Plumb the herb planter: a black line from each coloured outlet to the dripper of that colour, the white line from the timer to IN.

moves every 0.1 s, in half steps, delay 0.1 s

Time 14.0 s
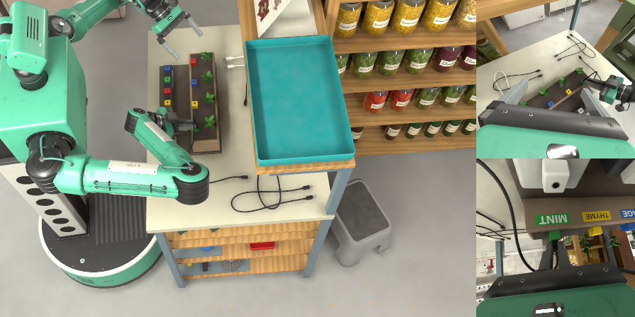C561 R452884493579554527468500595011e458824406 L453836541561567458438506422110e380854627

R498494500
hold
hold
R496494497
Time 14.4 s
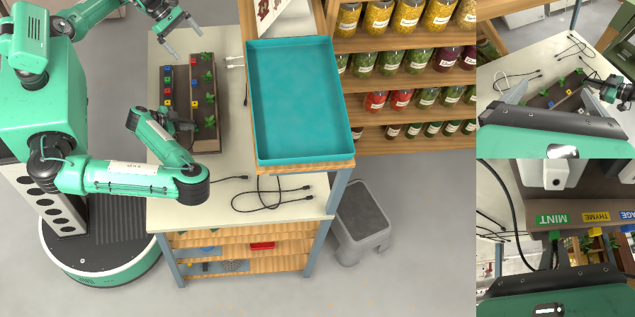C561 R452884493577558527467500594011e458823405 L453836541561567458438506422110e380854628

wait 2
R498500498499500504500
R500506500497500508500
R502520500496500514500
R502532500493500517500
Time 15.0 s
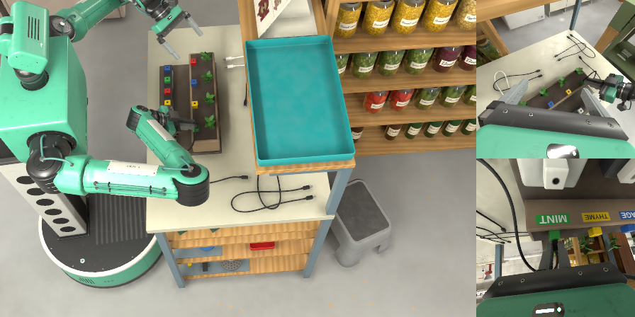C561 R452884493576560526467500594011e458822404 L453836541561567458438506422110e380854628

R502536498496500510500
R500536498500500500500
R500534498501500494500
R498530498501498494500
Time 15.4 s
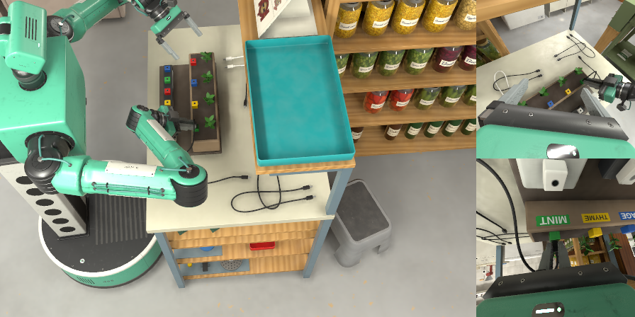C561 R452884493576559526468500595011e458823404 L453836541561567458438506422110e380854627

R498518498
R498504498
R498496498
R498490498497500506500
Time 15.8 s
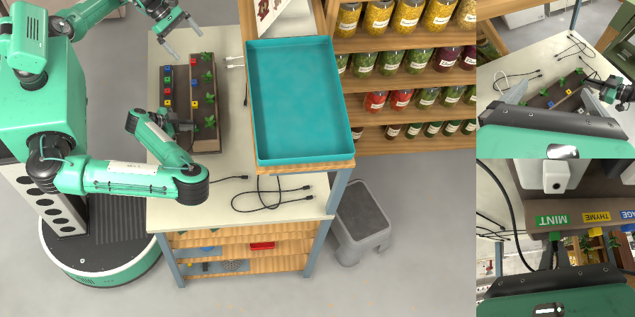C561 R452885493579555527467500594011e458824405 L453836541561567458438506422110e380854627

hold
hold
hold
hold
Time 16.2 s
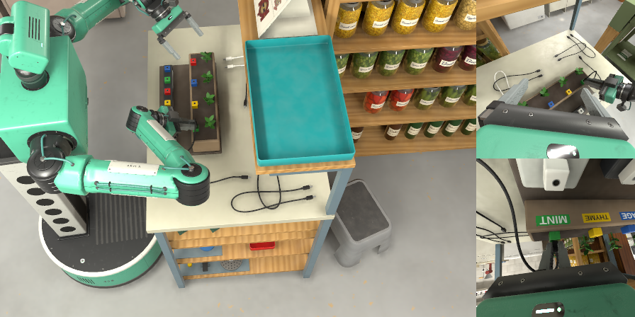C561 R453884493577559526467500594011e458823405 L453836541561567458438506422110e380854628

R496492497501500496518
hold
hold
hold
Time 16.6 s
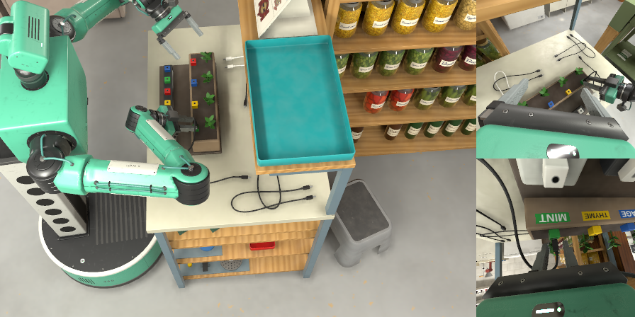C561 R452883493577557527467500594029e458822405 L453836541561567458438506422110e380854628

R496500497
R485492494499500504500
R468480487496500512500
R448466480489500531500
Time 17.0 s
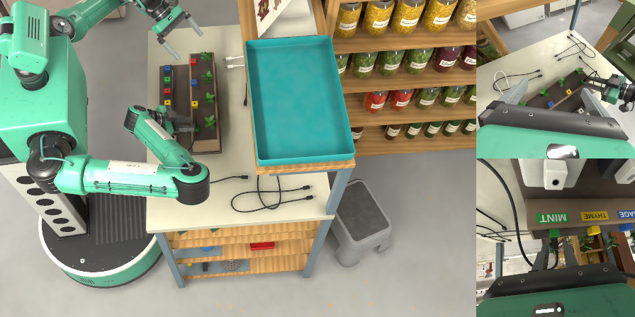C561 R450882492576559526467500594029e458822405 L453836541561567458438506422110e380854628

R431456475486502548500
R428444471489508557500
R438438466497518556500
R465438462513536549500
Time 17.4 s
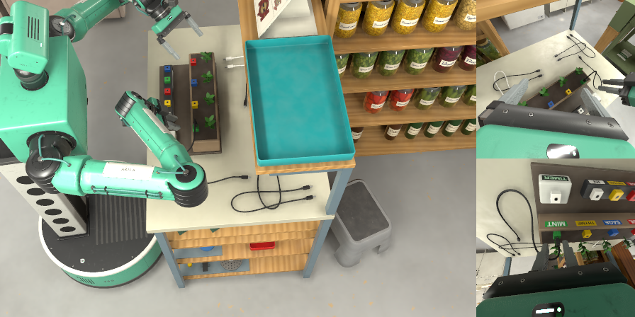C561 R437872487553583519471497596029e457815400 L453836541561567458438506422110e380854628

R494446459524552540500
R515454456527562535500
R525462459525564532500
R528470462521566532500
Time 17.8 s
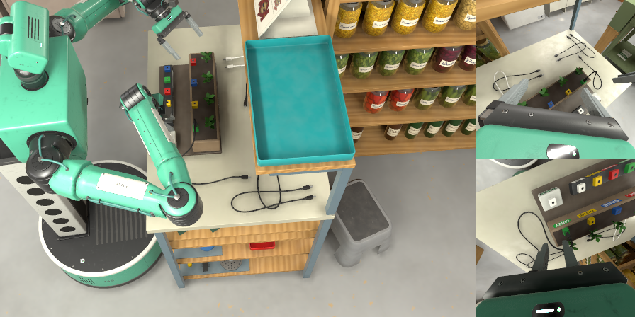C561 R437861479534593517512478597029e453813385 L453836541561567458438506422110e380854628

R530476464520566529500e475504439
R534482465518568527500e476504446
R538488465516570525500
R539500468515570523500
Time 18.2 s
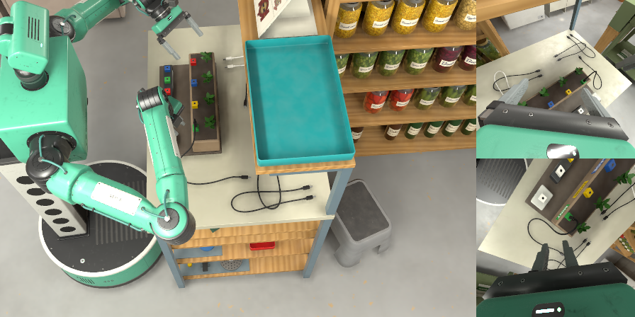C561 R444857472522596517561473575029e448815373 L453836541561567458438506422110e380854628

R539512472513572520500
R540518476510574516500
R540524478508574513500
R539530482509574507500
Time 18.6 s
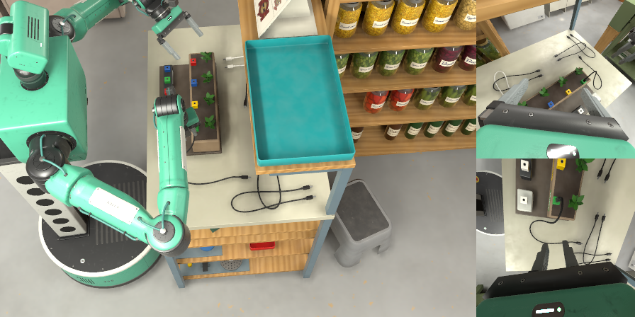C561 R453860466516597515593480530029e444819366 L453836541561567458438506422110e380853628

R539532482510574504500
R539534482510574500500e495514493
R539534484511574494500
R539536486512574490500
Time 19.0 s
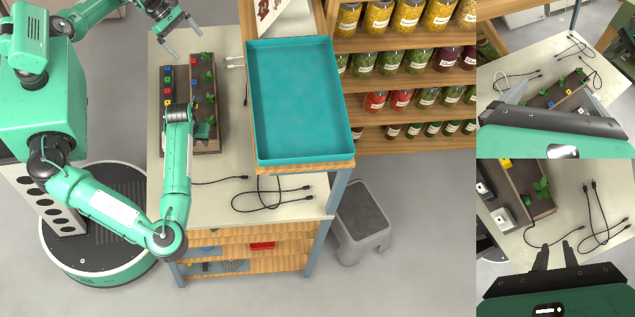C561 R462867462521597512595482476029e443823364 L453836541561567458438506422110e380854628

R539538486512574486500
R539540484515572480500
R539538486518570476500
R539540486520568475500
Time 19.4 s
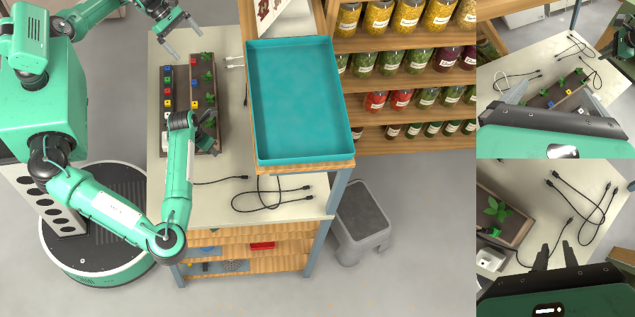C561 R470875459537593506567478429029e443828364 L453836541561567458438506422110e380854628

R541542486523566471500
R541546486527562468500
R541548486530560466500
R543552486532554464500e489556506
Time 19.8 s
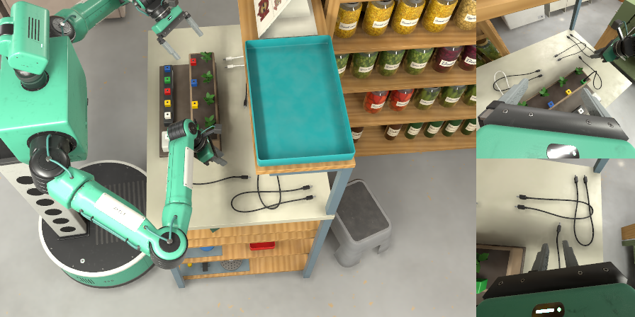C561 R479885457557582500523484404029e442838364 L453836541561567458438506422110e380854628

R540554488530546466500
R530550490519528479500
R517542495
R509522497
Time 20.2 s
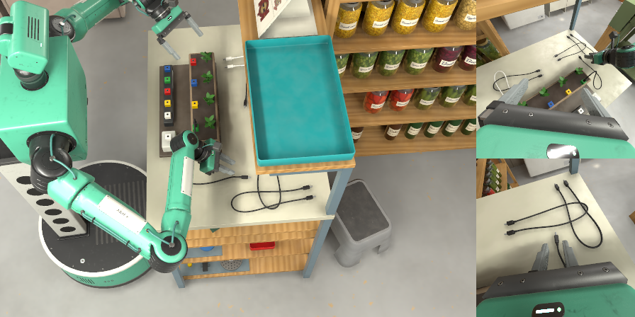C561 R487896455570571495493500400029e439850365 L453836541561567458438506422110e380854628

R502508498500500500500
hold
hold
R506504499500500500496
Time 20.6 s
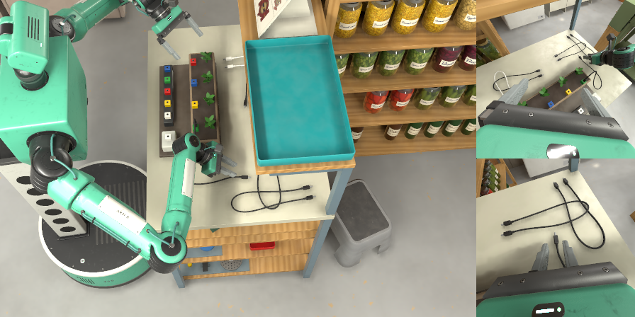C561 R488898455570571495493500400029e439851365 L453836541561567458438506422110e380854628

R518514499
R531530499500502500500
R539542498500504500500
R531548497
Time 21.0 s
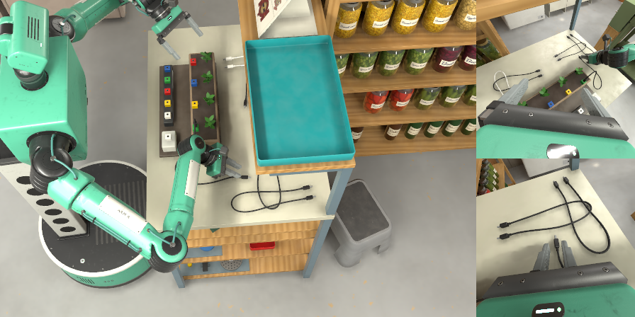C561 R493903455570571494492500400025e439852366 L453836541561567458438506422110e380854628

R514546498e500516510
R502534498e499510506
R500522500
R498510500
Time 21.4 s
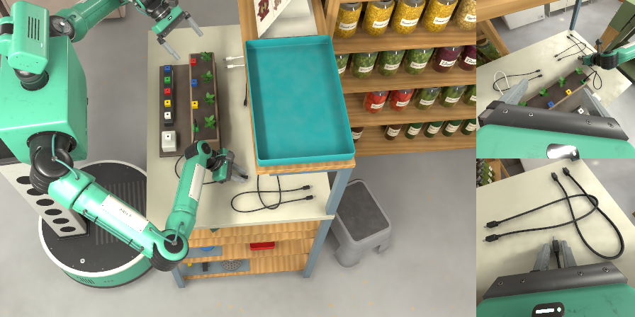C561 R497911454570571494491500400024e439856368 L453836541561567458438506422110e380854628

hold
hold
hold
R498502500500500502476
R498498500
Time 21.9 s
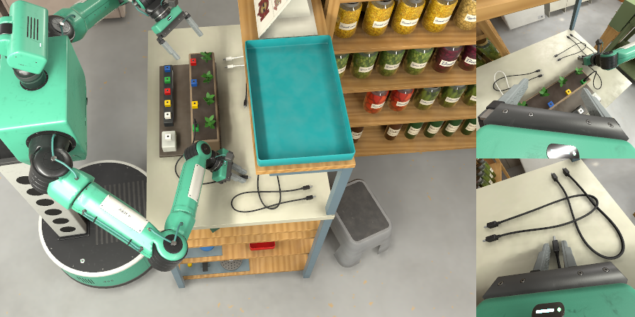C561 R497911454571570494491500400024e439856368 L453836541561567458438506422110e380854628

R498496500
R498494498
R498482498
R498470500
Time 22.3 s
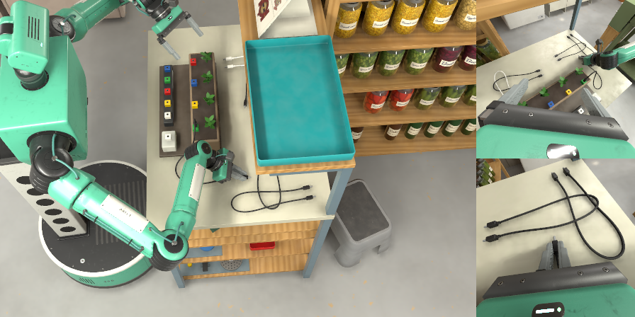C561 R497911455570571494491500400011e439856368 L453836541561567458438506422110e380854628

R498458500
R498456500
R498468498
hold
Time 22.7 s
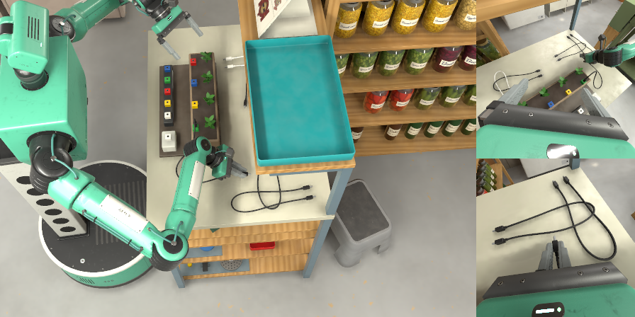C561 R497905454570571494491500400012e439853367 L453836541561567458438506422110e380853628

hold
hold
hold
R498480502
R495460503498498502500e510476502
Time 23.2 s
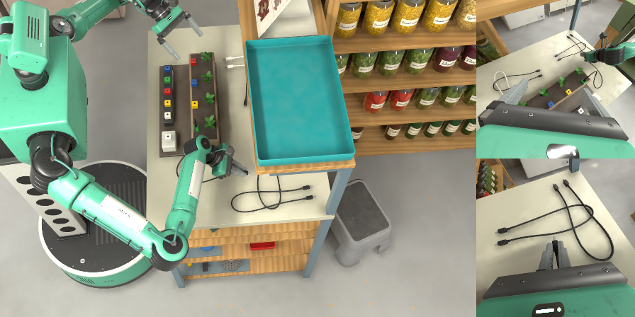C561 R497902454570571494491500400011e440852367 L453836541561567458438506422110e380853628

R483442516488484512500
R469434530476468523500
R459434542469456532500
R452444547466448535500
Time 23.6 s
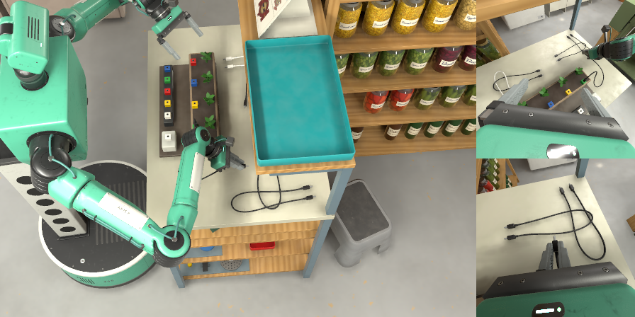C561 R493892458565576495503491400011e443845369 L453836541561567458438506422110e380853628

R452452547468444538500
R452456545472442536500
R452458545476438537500
R451460543478436535500
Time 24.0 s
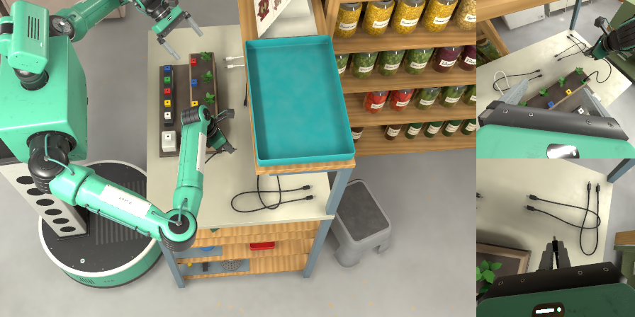C561 R484881468545589498546475415011e449834376 L453836541561567458438506422110e380853628

R451462545483436534500
R451464545487434530500
R451468545491432529500
R451470545496430528500
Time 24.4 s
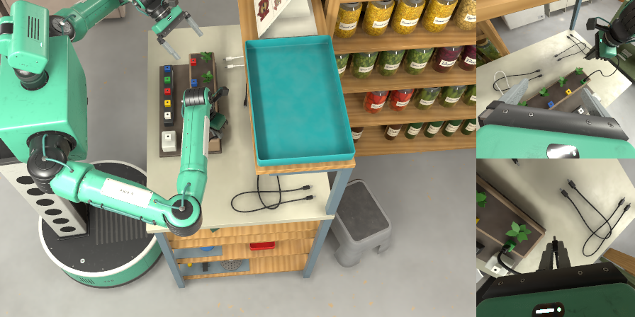C561 R474873477522597501584481450011e453827384 L453836541561567458438506422110e380853628

R450472547500428524500e511490534
R450472547503426519500
R450474549508426515500
R448478549512428512500
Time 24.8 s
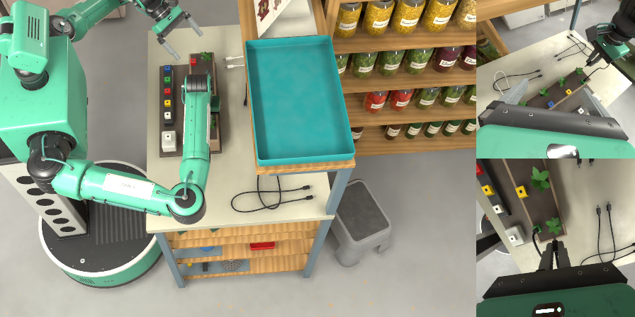C561 R465868486505600506600496493011e455824392 L453836541561567458438506422110e380853628

R448484549515428506500
R448486551518426501500
R450488551519426495500
R450492551522428491500
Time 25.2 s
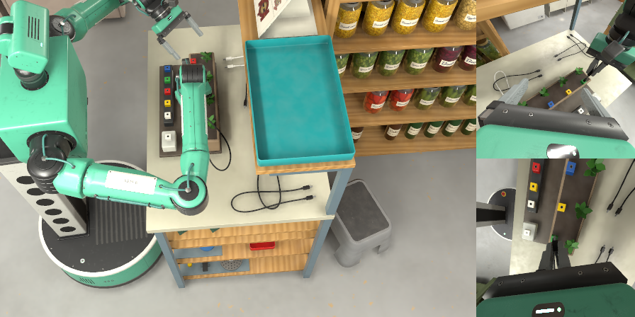C561 R453864498492599515586499551011e457827399 L453836541561567458438506422110e380853628

R452494549523430485500
R454498550523432479500
R456500550522432475500
R457502552523434471500
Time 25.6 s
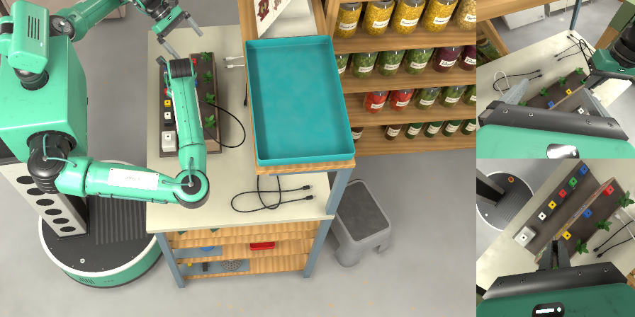C561 R443863509492596526548481585011e457830405 L453836541561567458438506422110e380853628

R461502553521436467500
R463504555520438463500
R465508555518438460500
R467510556519440456500
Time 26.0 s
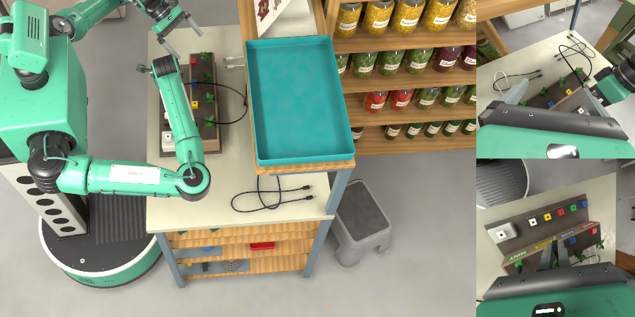C561 R435864521499592538498462592011e458832412 L453836541561567458438506422110e380853628

R471512558517442454500
R475516559516444452500
R478520561512446451500
R478522563510446449500
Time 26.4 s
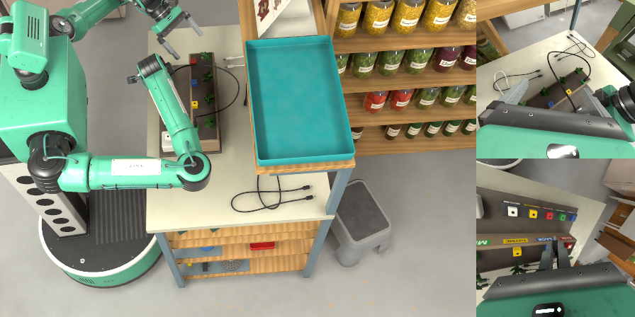C561 R429867534510585551447461575011e458832421 L453836541561567458438506422110e380854628

R480526566510448447500
R480534564508452447500
R481548560505460452500
R484560552504468462500
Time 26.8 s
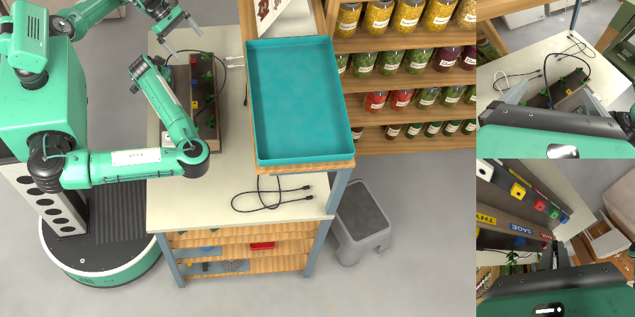C561 R425873548519576562413484546011e457831432 L453836541561567458438506422110e380854628

R489558531503482478500
R495546509
R498526498
R498508498500500500500
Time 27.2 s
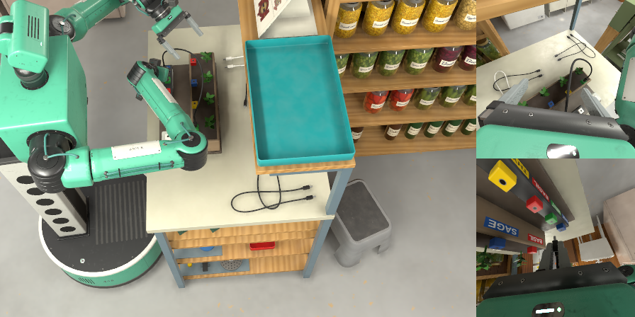C561 R423885556523571567405500532011e455836439 L453836541561567458438506422110e380854627

hold
hold
hold
R500512498498500500500
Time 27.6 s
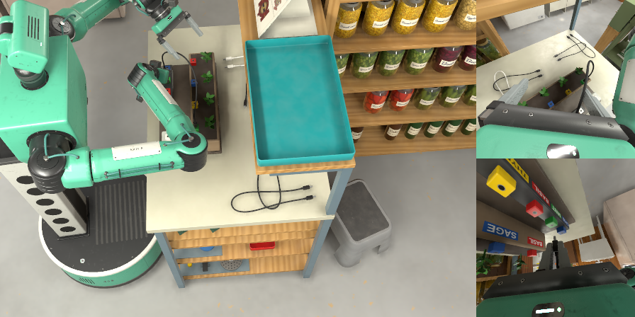C561 R422886556523571567405500532011e455837439 L453836541561567458438506422110e380854627

R503526496498500502500
R502530498498500502500
R500524498
R496516497
